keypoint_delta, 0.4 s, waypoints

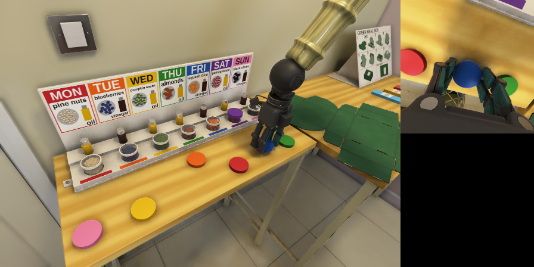R 236 434 516, 0 100 0, 84 0 54, 57. Base. Camera 1328, 3 62 79, 100 -5 0

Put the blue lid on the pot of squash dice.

R380445555485497532478496527 B500500500
